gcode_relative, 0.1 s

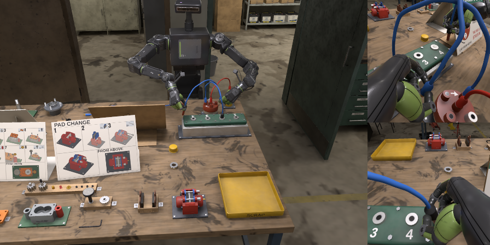R 651 -71 169, 15 60 -79, 96 -26 -1, 7, tips 17 30 107, 19 59 109, 7 45 63, -10 43 56, -22 42 50. L 537 152 153, -35 -63 -69, -87 50 -1, 4, tips 14 -33 107, 18 -59 108, 6 -45 63, -10 -43 56, -22 -42 51. Base. Camera 2210 -195 1106, -83 6 -55, 7 100 0

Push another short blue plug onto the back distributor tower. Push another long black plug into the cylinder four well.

T1 G91 G1 X1.5 Y6.6 Z-0.7 A1.3 B-0.1 C0.0 S0.0
T2 G91 G1 X-4.1 Y-6.7 Z-0.9 A-1.1 B0.8 C0.0 S0.0
